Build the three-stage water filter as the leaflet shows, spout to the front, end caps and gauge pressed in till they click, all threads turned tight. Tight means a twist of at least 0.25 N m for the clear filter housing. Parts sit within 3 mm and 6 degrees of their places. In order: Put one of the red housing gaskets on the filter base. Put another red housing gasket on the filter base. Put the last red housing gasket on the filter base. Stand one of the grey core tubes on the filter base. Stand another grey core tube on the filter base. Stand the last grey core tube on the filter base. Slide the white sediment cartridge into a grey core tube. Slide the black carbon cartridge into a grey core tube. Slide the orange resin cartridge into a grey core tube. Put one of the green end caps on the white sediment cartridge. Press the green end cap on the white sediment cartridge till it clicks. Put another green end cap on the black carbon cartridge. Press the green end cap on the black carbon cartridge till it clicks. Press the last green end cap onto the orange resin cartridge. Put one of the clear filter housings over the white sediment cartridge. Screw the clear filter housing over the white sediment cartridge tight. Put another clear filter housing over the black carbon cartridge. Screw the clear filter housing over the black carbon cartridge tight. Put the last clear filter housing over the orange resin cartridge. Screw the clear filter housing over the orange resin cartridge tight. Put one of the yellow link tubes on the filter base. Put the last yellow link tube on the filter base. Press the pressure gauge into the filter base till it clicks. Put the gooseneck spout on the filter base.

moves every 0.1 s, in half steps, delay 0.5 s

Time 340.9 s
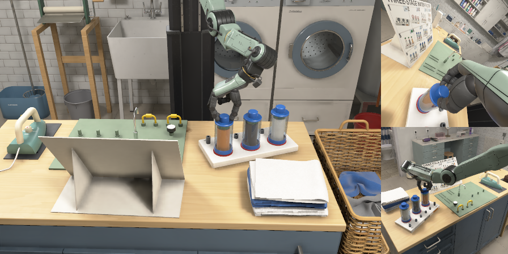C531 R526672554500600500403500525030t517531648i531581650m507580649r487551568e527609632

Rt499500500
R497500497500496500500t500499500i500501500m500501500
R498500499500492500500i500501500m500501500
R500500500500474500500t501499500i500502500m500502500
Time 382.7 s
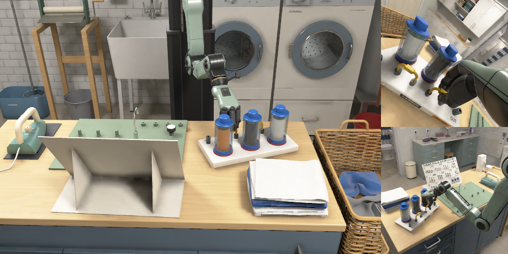C531 R534696575499599489530489405008t520542649i531569650m508569650r487552567e504674687

Rt500495500i500505500m499505500
Rt500492500i500508500m500508500r500498505
Ri500507500m500507500r500497507
Rr500498508
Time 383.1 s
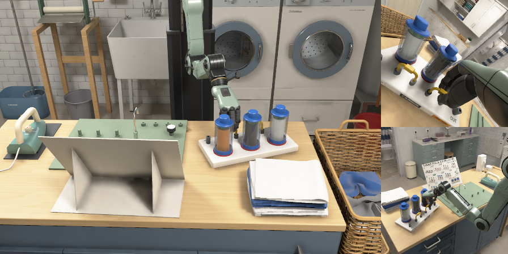C531 R534697575499599489530490405011t520540649i531571650m508571651r487551568e504674687

Rt500499500m500502499r500500506
Rt500501500i500499500m500499499r500500504
R500484500t500498500i500503500m501502500
R499464502t500495500i500506500m501506500r500500501
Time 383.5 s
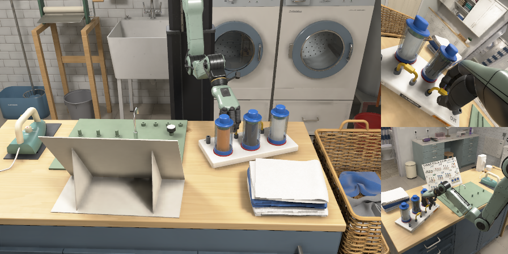C531 R534697575499599489530490405024t520534649i531577650m508577651r487549571e504674687

R485458514500492500500t500491500i500510500m500510500
R464464530499482502500t500490500i500510500m500511500r500500501
R440480543498474506500t500490500i500509500m500509500
R422494547500468506500
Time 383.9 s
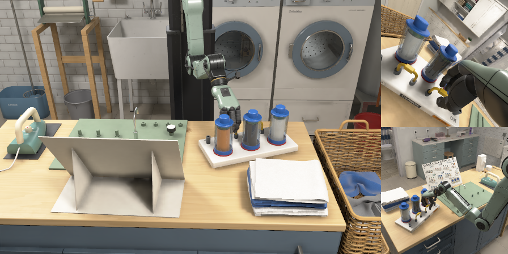C531 R534696575499599489530490405027t520532649i531579650m508579650r487548579e504674687

R411506541502466507500i500503500
R407512531502464507500
R403516523503464510500
R400516520503464510500
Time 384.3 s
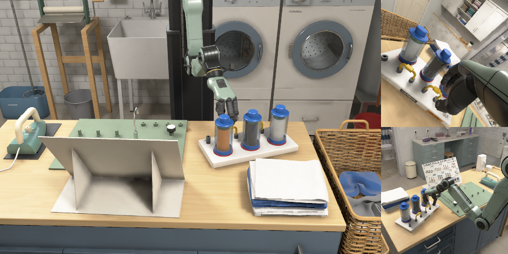C531 R528688580499599488538489408049t519522649i531590650m508591650r487548580e503674687

R398516519504464508500
R396514519504464508500
R399516517503466510500
R404518515504468508500
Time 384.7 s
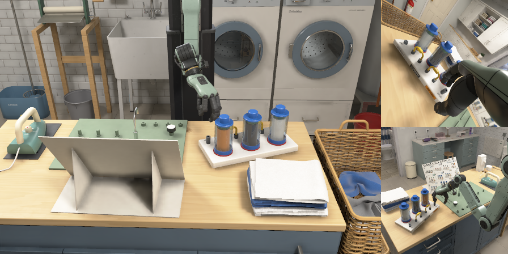C531 R509689588497599487561491422058t519518649i531594650m508594650r487548580e497675692

R431526510504476506500
R465534504502488505500
R489528502
R497512501
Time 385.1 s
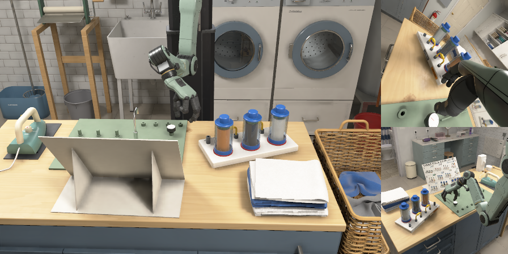C531 R487692592495599487581496441058t519518649i531595650m508594650r487548580e491674687

R500502500502500501500
hold
hold
R500514500t500504500i500497500m500497500
